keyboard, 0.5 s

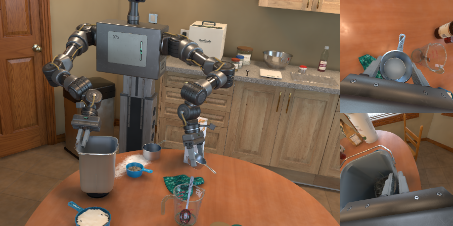R -303 663 1233, -8 62 -78, -99 0 10, 12. L 170 712 1246, 24 89 -38, -50 -22 -84, 73. Camera 868, 3 38 93, 100 -8 0

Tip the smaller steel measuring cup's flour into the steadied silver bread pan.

R> x12 L> d100 f63 w13 i1 q5 l18 x9
